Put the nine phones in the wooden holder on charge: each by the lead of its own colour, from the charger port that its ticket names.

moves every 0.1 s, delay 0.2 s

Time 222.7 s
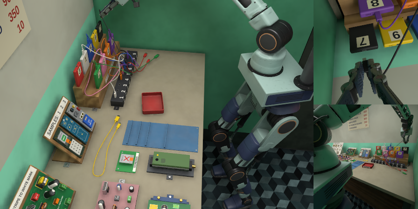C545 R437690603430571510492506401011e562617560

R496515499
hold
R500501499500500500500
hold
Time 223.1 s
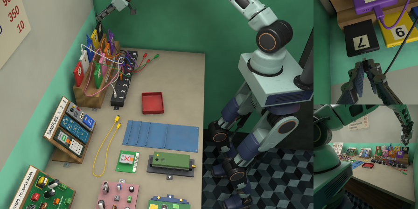C545 R431696604424564509488500401011e561624565

hold
R501503499498499500500
R502505500496499500500
R502505501
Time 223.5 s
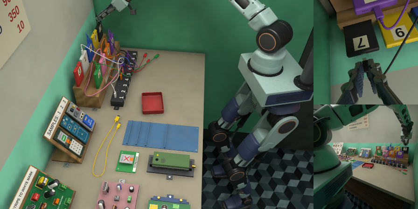C545 R431696604424564509488500401011e561624565

R501504500
R500504499
R500505500
R500506500
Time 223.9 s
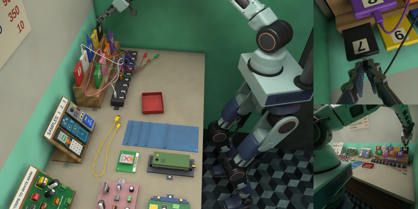C545 R432698604424564506489497401011e562626567

R501508500
R501511500
R501515500
R501516500
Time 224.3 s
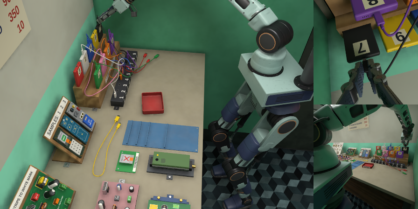C545 R432699604423564507489497401011e562626567

R501518499
R501516499
R501517499
hold
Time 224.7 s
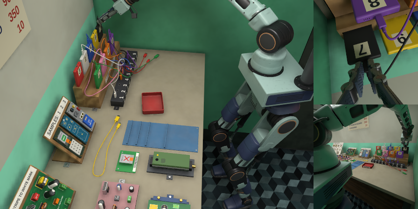C545 R432701604422562507489498401011e562627568

hold
R500513500
R500509500
R500505500
R499503500
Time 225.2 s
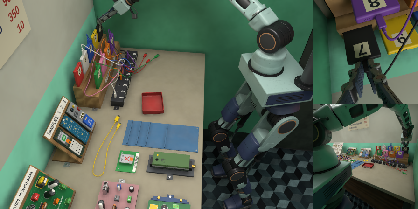C545 R432701604422562507489497401011e563627569

R499501500
hold
R500501499
hold
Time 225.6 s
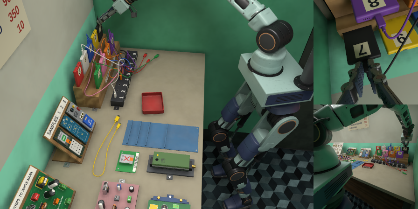C545 R432701604423564507489497401011e562627568

hold
R500501500500500500510
hold
hold
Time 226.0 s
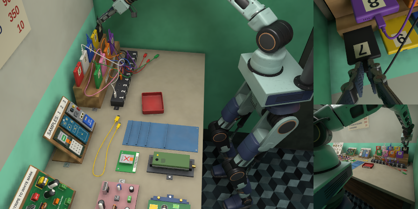C545 R432701604424564507489497401011e562627567

hold
R501498500
R507492499500499499500
R516485499501499498500
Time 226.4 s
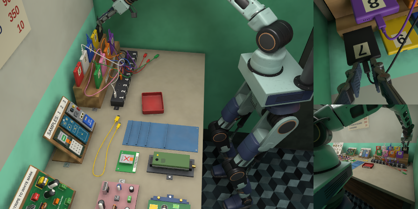C545 R432701604424564507489497401022e562627568

R525484499505498494500
R531489499508496489500
R534503497511494483500
R538518499514492478503
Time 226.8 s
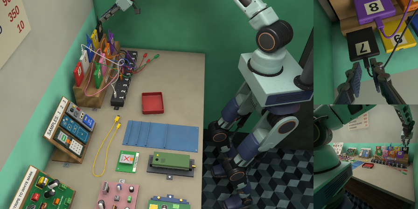C545 R439696604426567508490501400022e566619566

R540531498516489475500
R541537498517487472505
R542540497517486471500
R542539496517485471500
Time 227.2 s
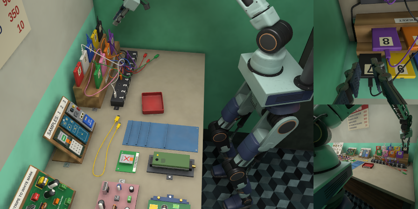C545 R454702603447583514506520402025e564611556

R543538496517483470500
R542536496516483470503
R542534496514484469500
R541531497512485468500e476522483
